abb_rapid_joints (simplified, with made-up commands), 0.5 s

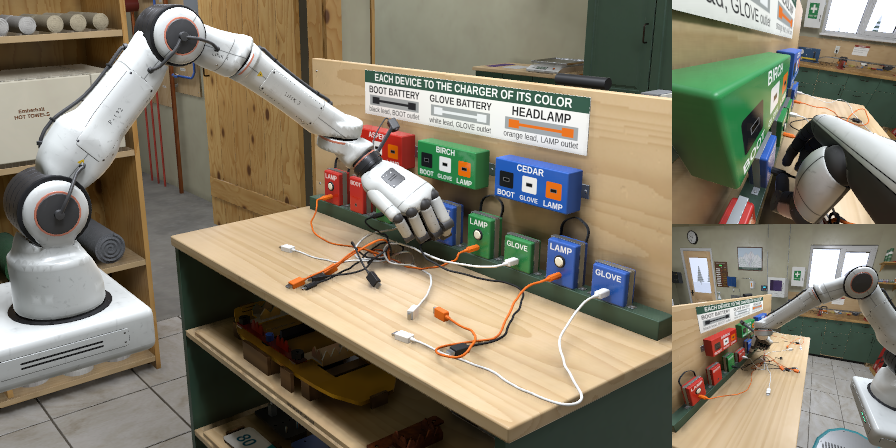R joints 1 36 91 -76 54 130, 784 -157 55, 47 -6 -88, -7 -100 3, 5, tips 24 48 155, 25 86 157, 9 62 105, -14 57 93, -31 55 85. Torso joints 517. Base. Camera -276 -1300 570, 55 78 -30, 81 -58 -2
MoveAbsJ [0.9,36.3,90.7,-76.1,54.3,130.2], v10, fine, tool0;
g_MoveTo 4.6;
Set_thumb [24.0,47.8,154.8];
Set_index [25.1,85.9,156.8];
Set_middle [9.2,61.5,104.8];
Set_ring [-13.8,57.0,93.3];
Set_little [-30.5,55.3,84.8];
Set_torso [516.5];
Set_base [0.0,0.0,0.0];

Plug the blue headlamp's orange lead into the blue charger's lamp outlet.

MoveAbsJ [5.9,21.5,108.7,-80.2,39.2,132.2], v150, fine, tool0;
g_MoveTo 12.8;
Set_thumb [24.0,41.8,154.8];
Set_index [24.0,90.9,156.8];
Set_middle [9.1,61.6,105.0];
Set_ring [-13.8,56.5,92.8];
Set_little [-30.3,55.3,84.8];
Set_base [0.0,-0.1,0.0];
